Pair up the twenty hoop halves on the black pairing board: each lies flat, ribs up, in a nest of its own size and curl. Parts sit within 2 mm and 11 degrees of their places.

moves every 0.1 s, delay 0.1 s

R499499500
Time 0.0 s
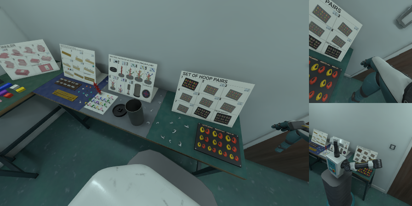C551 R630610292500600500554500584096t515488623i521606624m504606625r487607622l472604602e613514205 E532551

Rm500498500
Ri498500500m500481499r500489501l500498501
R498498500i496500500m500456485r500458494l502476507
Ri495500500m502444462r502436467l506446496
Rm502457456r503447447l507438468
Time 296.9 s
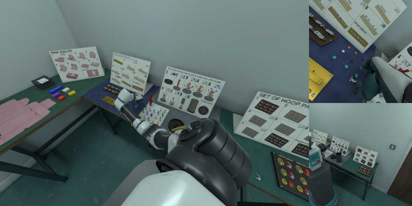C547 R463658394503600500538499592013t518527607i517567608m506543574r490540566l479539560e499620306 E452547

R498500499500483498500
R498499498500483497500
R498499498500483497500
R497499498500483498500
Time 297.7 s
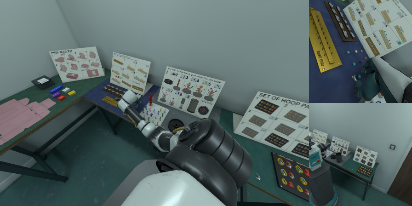C547 R461660394510600501492500600014t518526607i517567608m506543574r490540566l479539560e505623304 E452547

R499508498
R500510499
R500510499
R500508499
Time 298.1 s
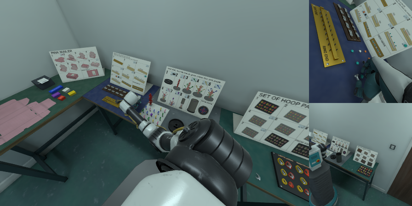C547 R461663394510599502485500599014t518526607i517567608m506543574r490540566l479539560e507624304 E452547

R500505499
R500502499
R500501499
hold
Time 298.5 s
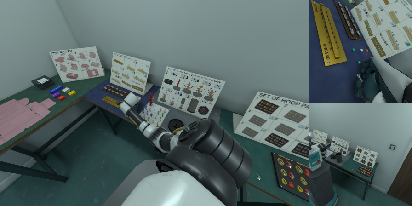C547 R461666394510599502485500599014t518526607i517567608m506543574r490540566l479539560e507624304 E452547

hold
Rt500505499i501495500
hold
hold
R500499498t500502500i500496500
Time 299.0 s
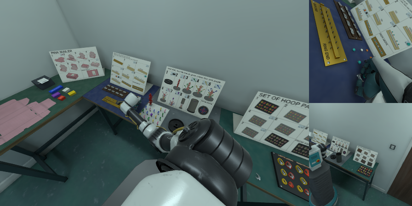C547 R461666394510599502486500599008t518530606i518563607m506543574r490540566l479539560e506624304 E452547

Ri500496500
Rt500502500i500498500
Rt500499499m500500499r500500499l500500499
Rm500500497r500500498l500500498
Rt500501499i500497499r500500497
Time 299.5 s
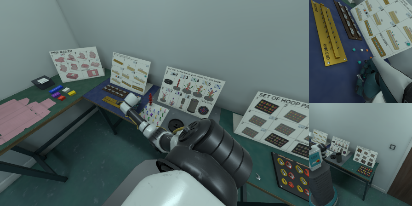C547 R461666394510599502486500599006t518531606i518562608m506543574r490540566l479539559e506624304 E452547

Rm500500497l501501498
Rr500501498l501501498
Rm500500498
Rl500500499
